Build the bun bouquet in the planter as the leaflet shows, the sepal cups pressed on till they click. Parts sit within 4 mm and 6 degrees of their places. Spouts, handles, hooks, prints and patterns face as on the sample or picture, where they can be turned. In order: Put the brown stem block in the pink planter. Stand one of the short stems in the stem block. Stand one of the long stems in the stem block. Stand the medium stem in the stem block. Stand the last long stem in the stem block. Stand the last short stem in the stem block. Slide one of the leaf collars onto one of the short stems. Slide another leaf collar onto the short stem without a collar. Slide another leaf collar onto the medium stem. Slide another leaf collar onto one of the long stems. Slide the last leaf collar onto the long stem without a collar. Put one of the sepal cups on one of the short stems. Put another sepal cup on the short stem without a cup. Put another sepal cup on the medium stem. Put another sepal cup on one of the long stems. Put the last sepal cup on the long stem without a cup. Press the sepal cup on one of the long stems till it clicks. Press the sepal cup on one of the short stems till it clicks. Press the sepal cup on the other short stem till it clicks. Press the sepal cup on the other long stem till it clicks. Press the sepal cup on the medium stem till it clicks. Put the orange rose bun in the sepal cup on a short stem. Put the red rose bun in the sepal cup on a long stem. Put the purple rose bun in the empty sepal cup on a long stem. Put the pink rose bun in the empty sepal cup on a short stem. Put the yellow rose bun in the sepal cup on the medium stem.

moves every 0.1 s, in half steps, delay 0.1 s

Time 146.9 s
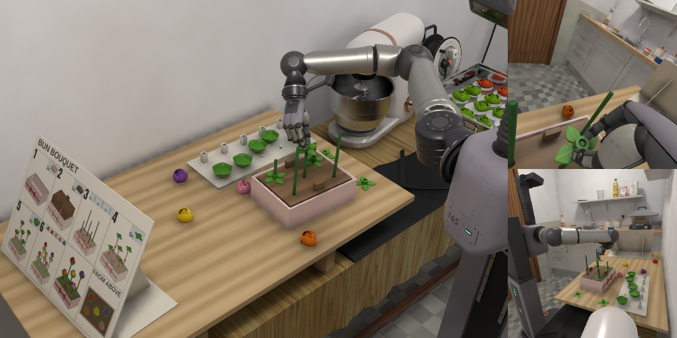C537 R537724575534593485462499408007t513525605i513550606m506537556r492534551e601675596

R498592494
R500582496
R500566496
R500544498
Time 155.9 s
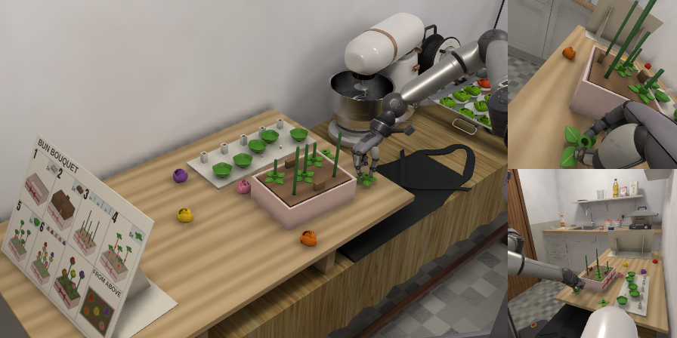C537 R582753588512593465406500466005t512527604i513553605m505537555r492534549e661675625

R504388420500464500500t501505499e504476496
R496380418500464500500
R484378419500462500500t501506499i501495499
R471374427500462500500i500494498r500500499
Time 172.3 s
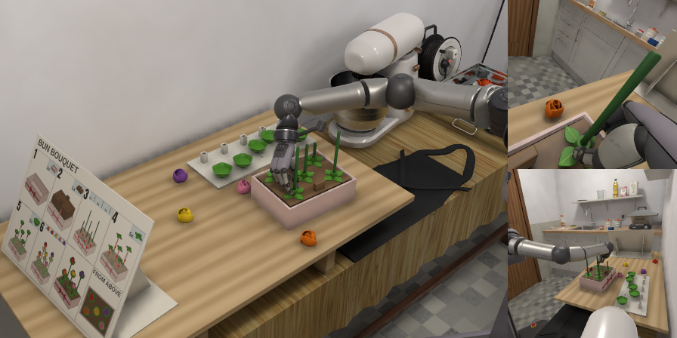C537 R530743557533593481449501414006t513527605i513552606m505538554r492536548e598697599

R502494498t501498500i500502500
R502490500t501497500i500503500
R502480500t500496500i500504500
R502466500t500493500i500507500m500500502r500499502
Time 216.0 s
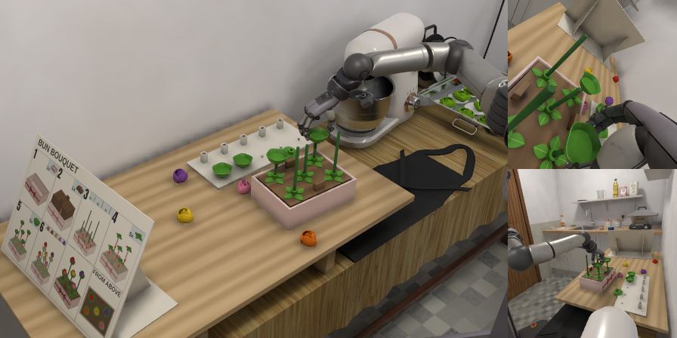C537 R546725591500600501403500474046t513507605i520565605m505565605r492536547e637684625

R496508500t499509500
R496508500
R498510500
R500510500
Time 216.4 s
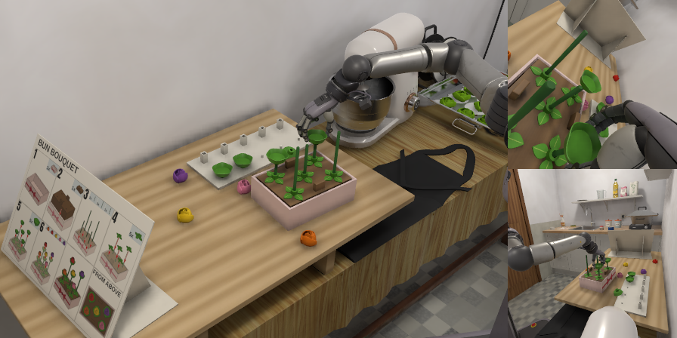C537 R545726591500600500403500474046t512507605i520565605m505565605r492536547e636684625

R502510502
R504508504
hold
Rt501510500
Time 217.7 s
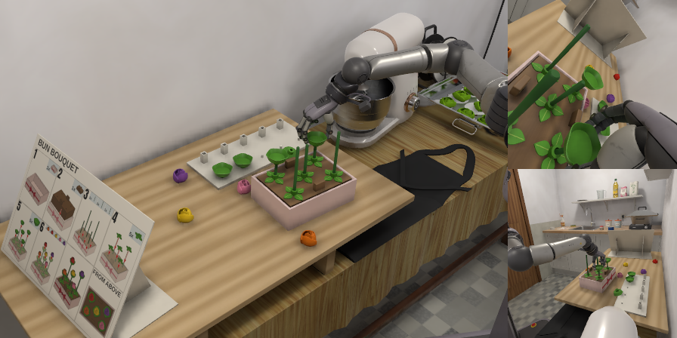C537 R545728592500600500403500474050t512505605i520567605m505567606r492536547e637684625

R502470500t500493500i500511500m500511500r500499502
R507462514500506500500t500490500i500513500m500513500r500499504
R512458535500516500500t501494500r500499505
R521458565500526500500t501499500r500499505
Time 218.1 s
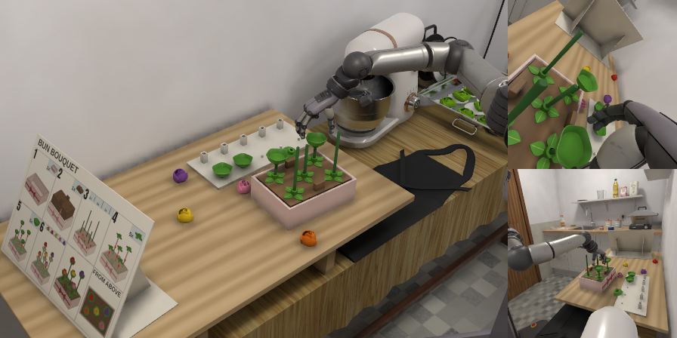C537 R546723594500600500403500477072t512495605i520580606m506580606r492534551e638684625

R528458591500532500500r500499504
R535464610500536500500
R536468618500538500500r500500502
R537474616500538500500
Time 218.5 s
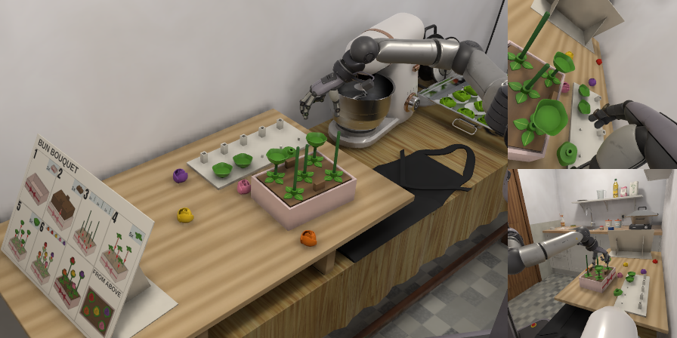C537 R550717610500600500400500495072t513497605i520581605m506581606r492534555e646685626

R535480610502536500500
R528484587502530500500
R521490563502522500500
R512494537
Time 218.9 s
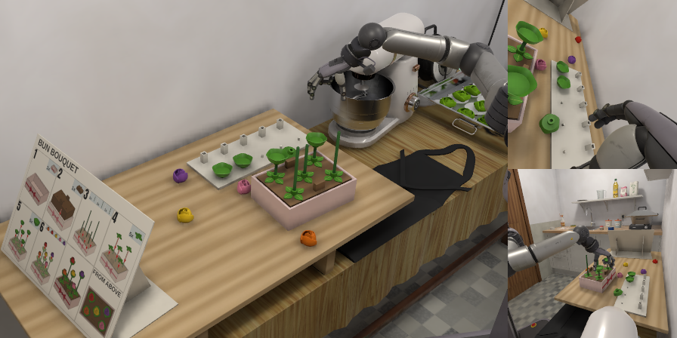C537 R555714626500600500401500513072t513497605i520581605m506581606r492534556e651687626

R505496516500506500500
hold
hold
hold
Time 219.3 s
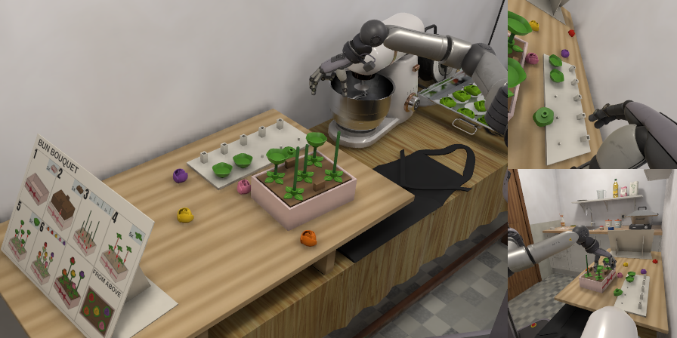C537 R556714628500600500401500516072t513497605i520581605m506581606r492534556e652687626

B500500501
B501498510
B502495527
B503493545
B504491558
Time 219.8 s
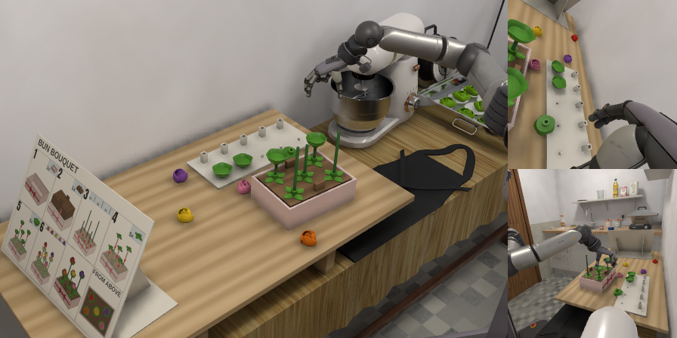C537 R548714621500600500400500508072t513497605i520581605m506581606r492534556e643687626

B504490563
B504490560
B504492550
B503494534
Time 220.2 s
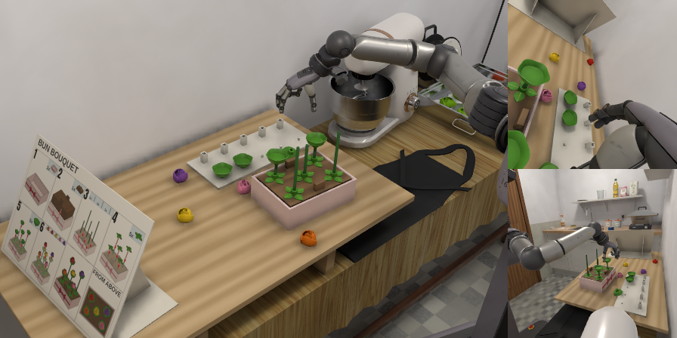C537 R530714601500600500400500491072t513497605i520581605m506581606r492534556e623687622

B501497516
B500496513
B501492525
B502485544
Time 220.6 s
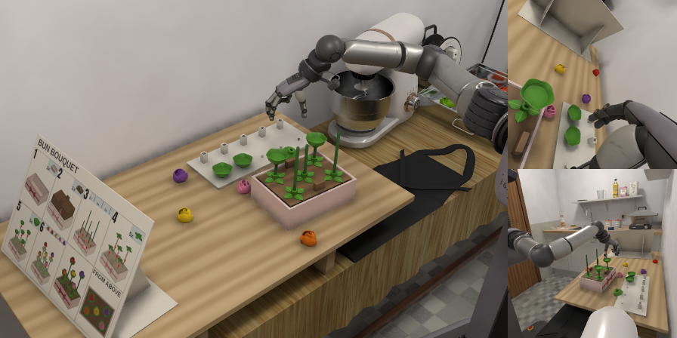C537 R525713594500600500401500485072t513497605i520581605m506581606r492534556e616687621

B503480557
B504478562
B504479560
B503483551
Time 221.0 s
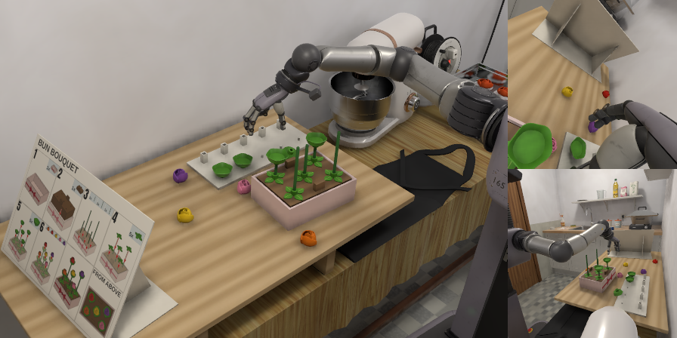C537 R509714575500600500405500468072t513497605i520581605m506581606r492534556e595687617

B501488536
B501495516
hold
hold
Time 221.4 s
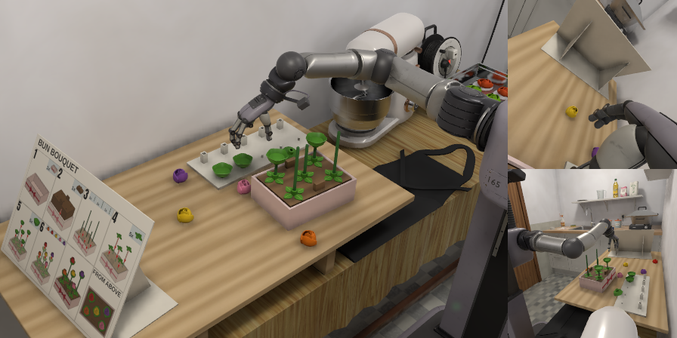C537 R504714566500600500407500462072t513497605i520581605m506581606r492534556e587687614

hold
hold
R497508514500504500500
R495516530500508500500
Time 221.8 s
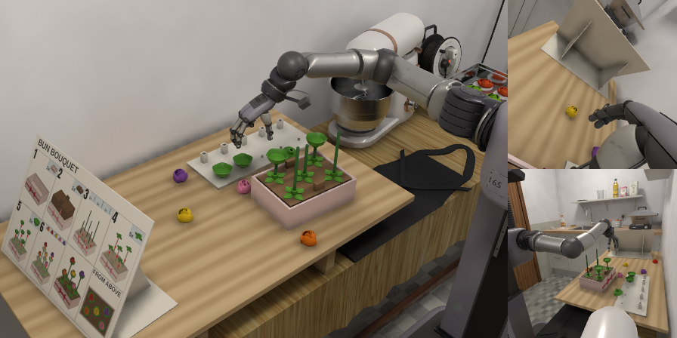C537 R504714567500600500407500463072t513497605i520581605m506581606r492534556e588687614

R489536560500516500500
R482552585500524500500
R479568605500530500500
R477576613500532500500
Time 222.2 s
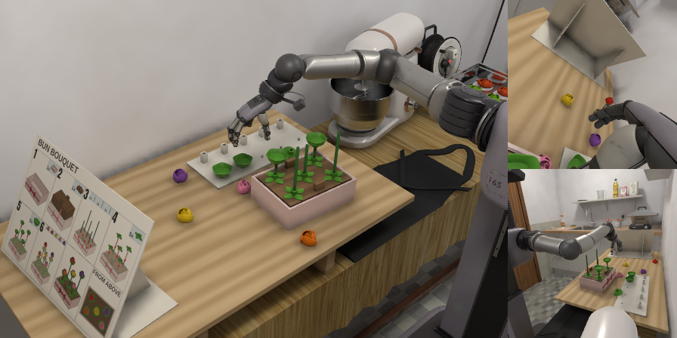C537 R502721578500600500404500473072t513497605i520581605m506581606r492534556e591688616

R477584613500534500500
R477590611500534500500
R479598601502534500500
R482600589502532502500
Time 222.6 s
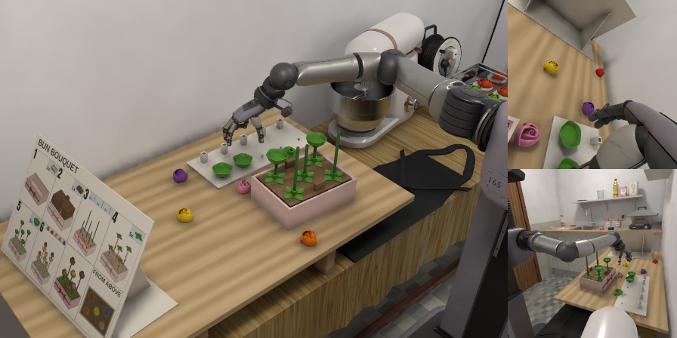C537 R498735596501600499400501491072t513497605i520581605m506581606r492534556e593689617

R489586564502526502500
R494568540502520502500
R497540518
hold
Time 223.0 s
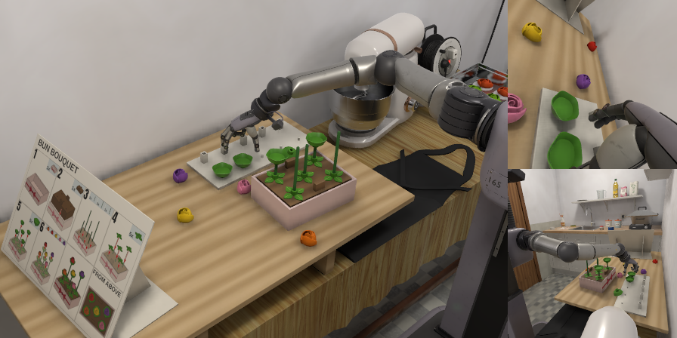C537 R496748605500600500400500504072t513497605i520581605m506581606r492534556e592689617

R500506500500502500500
hold
hold
hold
R502508496t500503500i500495500m500496500
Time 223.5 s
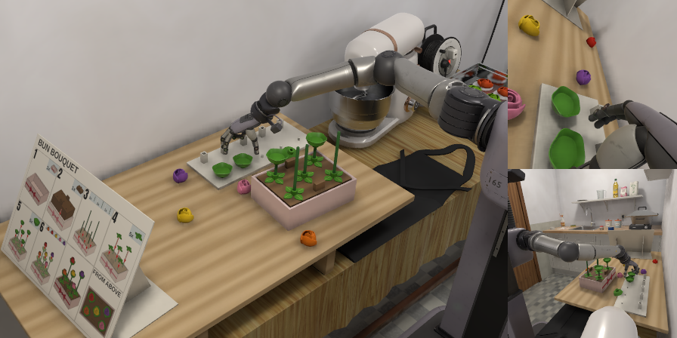C537 R496749605500600500400500505072t513497605i520581605m506581606r492534556e592689616

R504516496
R504528496m500496500
R504532496t500502500i500496500m500495500
R502532496t500502500i500495500
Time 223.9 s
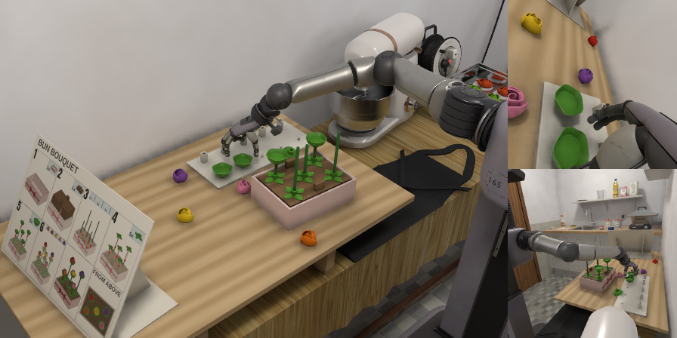C537 R497752605500600500400500505064t513500605i520576605m505577606r492534556e591689616

R502526498m500495500
R502516498t500502500i500495500m500495500
R502506498500502500500i500495500m500495500
Rt500502500i500495500m500495500
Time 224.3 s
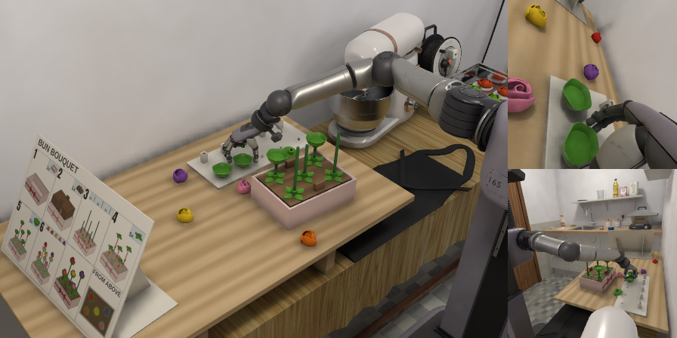C537 R497756605500600500400500505056t513502605i520570605m505571606r492534556e591689616

Ri500495500m500495500
Rt500502500i500495500m500494500
Ri500495500m500494500
Rt499497500i500499500m500497500
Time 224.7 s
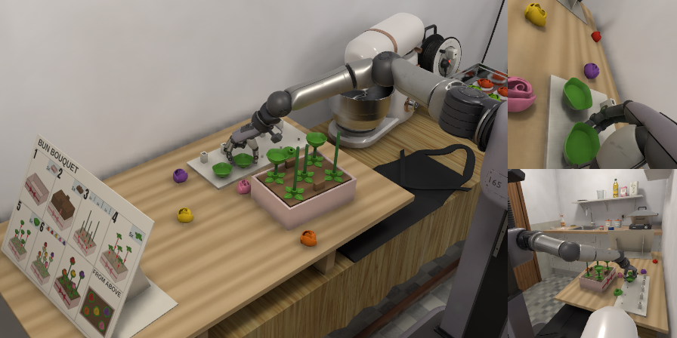C537 R497756605500600500400500506049t513504605i520565606m505565606r492534556e591689616

Rt500502500i499498500m500498499r500500499
Rt500508500i499497499m500497498r500500498
Rt500508500i499496499m500496498r500500497
Rt500507500i500495499m500495499
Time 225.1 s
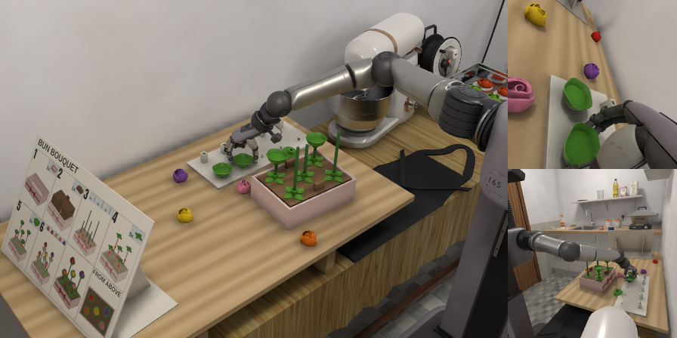C537 R497756605500600500400500506047t513505605i520564605m505564605r492534554e591689616

Rr500500498
Rr500500498
Rr500500498
R500492498r500500498
R500480498
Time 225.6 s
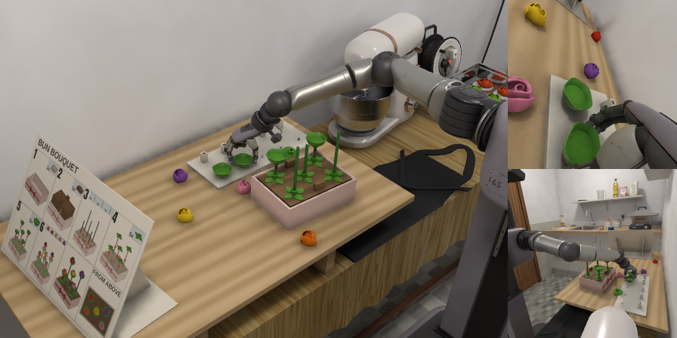C537 R497756605500600500400500506047t513505605i520564605m505564605r492534551e591689616

R504460494500496500500r500500498
R513438489500490500500
R529418477500482500500
R548404464500474500500r500501499
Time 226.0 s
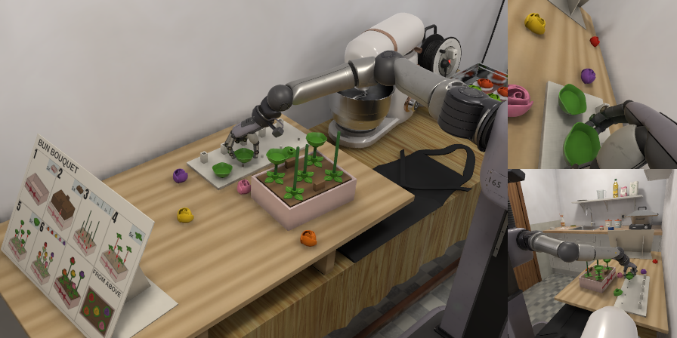C537 R498748603500600500400500501047t513504605i520563605m505563605r492534549e594689617

R566398451500470500500
R579398442500466500500
R587402436500466500500r499501499
R591406432500466500500
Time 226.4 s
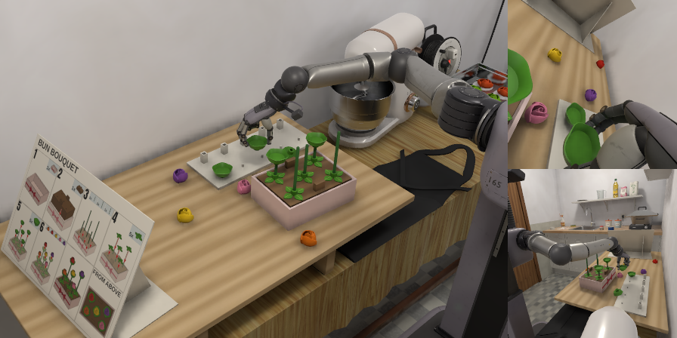C537 R509732595500600500401500484047t513504605i520563605m505563605r492535548e604689621

R593410428500466498500
R596414426500466498500
R596418426500464498500
R593420428500466498500e534510506
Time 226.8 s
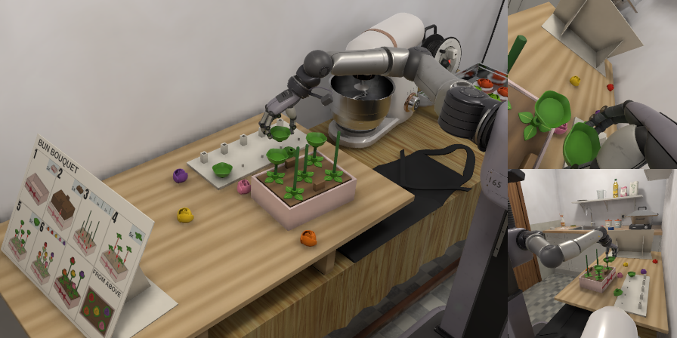C537 R524718584500600500406500466047t513504605i520563605m505563605r491536547e612689623

R583432436500470498500
R566446449500476500500
R544466464500484500500
R523480479
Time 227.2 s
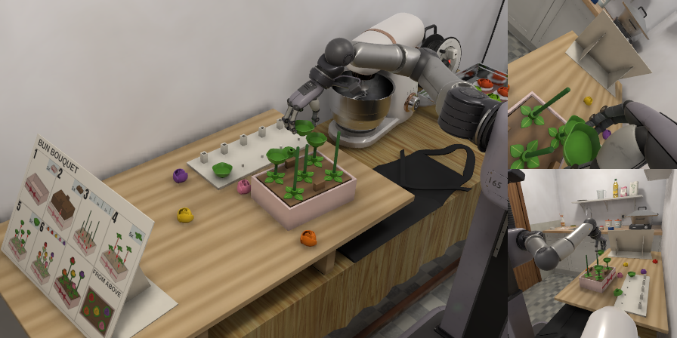C537 R536709576500600501412500453047t513504605i520563605m505563605r491536547e616690623

hold
R504496494498498498500
hold
R500500498
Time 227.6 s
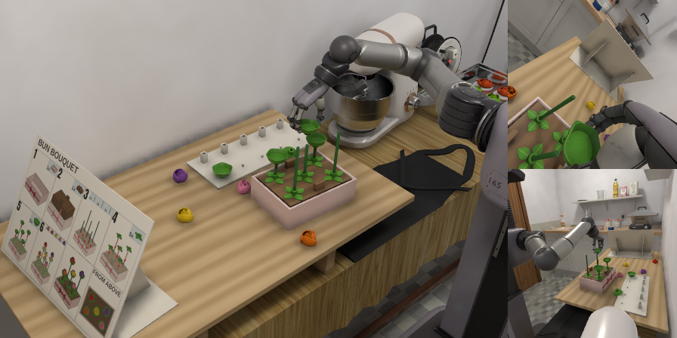C537 R537708575500600500413500451047t513504605i520563605m505563605r491536547e616690623

hold
R500502498
R502510496502502500500
R504522496504502498500
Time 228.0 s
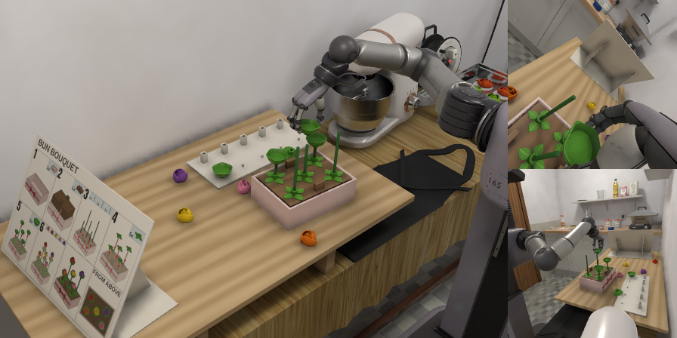C537 R537709575500600500413500451047t513504605i520563605m505563605r491536547e616690623

R506532494504504498500
R506536494504502498500
R504530494502502498500
R502522498
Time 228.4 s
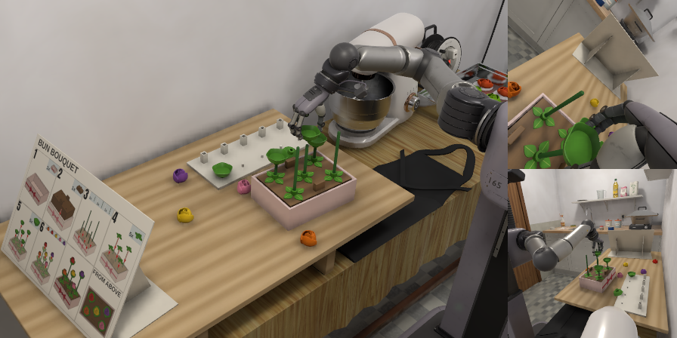C537 R538714574501600502412502453047t513504605i520563605m505563605r491536547e617690624

R500514498
R498508498
R498506498
R496504498
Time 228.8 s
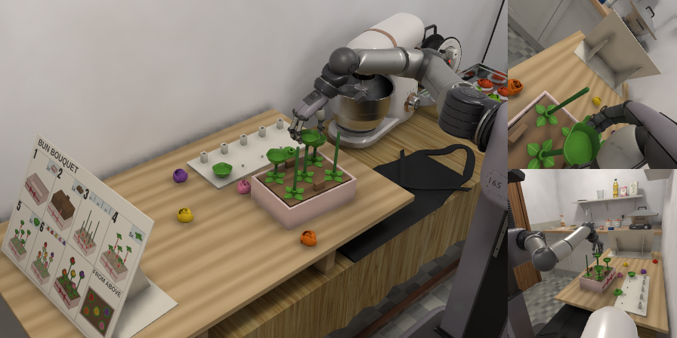C537 R538716574502600502412502453047t513504605i520563605m505563605r491536547e618690624

R496506500
R496506500
R498508498
R500510498
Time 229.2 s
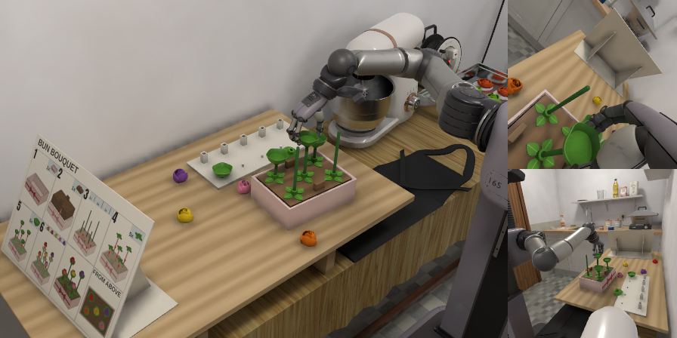C537 R537717574502600502412503453047t513504605i520563605m505563605r491536547e618690624

R500510498
R500510498
hold
hold
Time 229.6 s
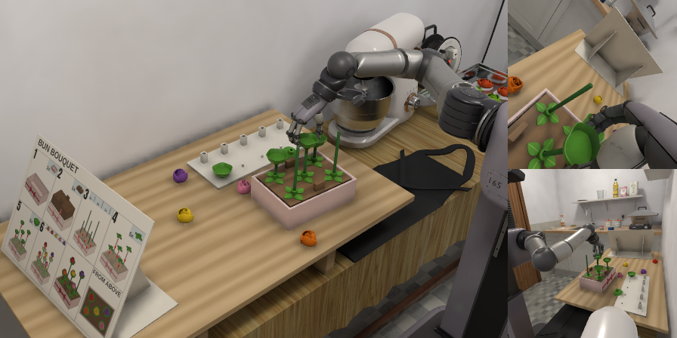C537 R537719574502600502412502453047t513504605i520563605m505563605r491536547e618690624

hold
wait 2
R500498498t500505500i500497500m500497500
R500496498t500502500i500499500m500499500
R500494498t500499500i500501500m500501500
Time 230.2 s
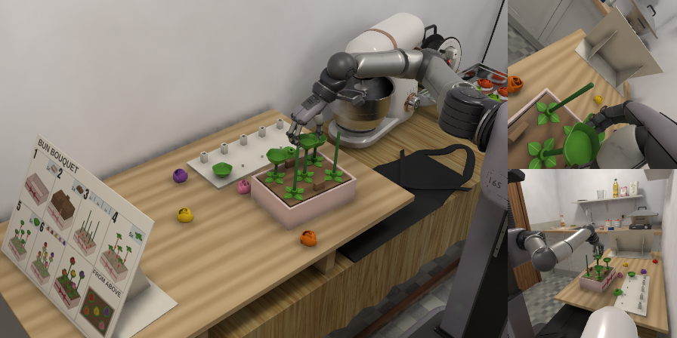C537 R537719574502600502412502453047t513504605i520563605m505563606r491536547e618690624

R500490498t500498500i500502500m500502500
R500480498t500497500i500504500m500503500
R498470500t500496500i500504500m500504500
R491466512t500490499i500516500m500516500r500499504
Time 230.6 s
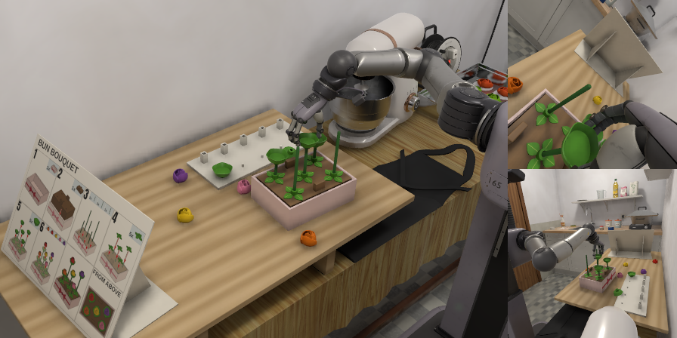C537 R537716575502600502412502453054t513500605i520567605m506567606r491536547e617690624

R481472529500498500500t500493500r501498505
R461492554t500497500r501498505
R440516573500496500500t500503500r500500504
R424540581500496500500t500504500r500500503
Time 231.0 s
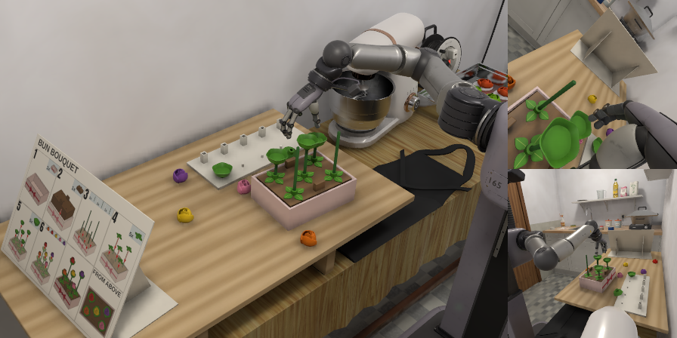C537 R532714582502600501412503452074t513495605i520581605m506581606r492534553e615690623

R412556580500496502500
R405568570500496502500
R399574557500496502500r500500501
R394578541500494502500
